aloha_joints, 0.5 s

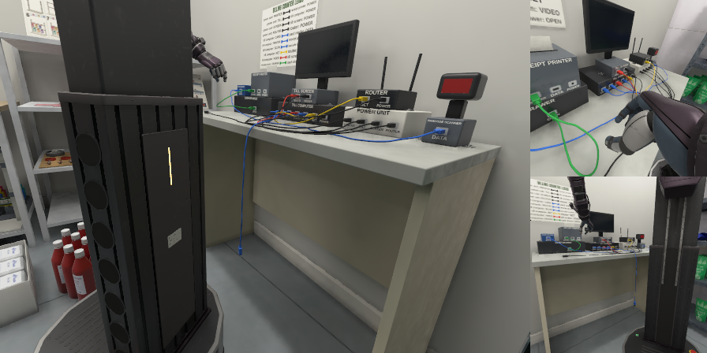R joints 79 25 125 114 -84 -21 67, 37 -553 1002, -9 -52 -85, -98 18 0, 15, tips 12 20 104, 13 59 105, 5 36 62, -8 34 56, -18 32 49. Torso joints 815. Base. Camera -535 404 939, 32 -89 -31, -93 -36 6
[1.383, 0.437, 2.183, 1.991, -1.459, -0.369, 1.176, 0.18, 0.012, 0.020, 0.104, 0.013, 0.059, 0.105, 0.005, 0.036, 0.062, -0.008, 0.034, 0.056, -0.018, 0.032, 0.049, 0.815, 0.000, 0.000, 0.000]

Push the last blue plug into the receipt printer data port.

[1.381, 0.441, 2.184, 1.981, -1.475, -0.369, 1.191, 0.18, 0.012, 0.021, 0.104, 0.012, 0.059, 0.106, 0.005, 0.036, 0.062, -0.008, 0.033, 0.056, -0.018, 0.032, 0.050, 0.815, -0.091, 0.106, 0.031]
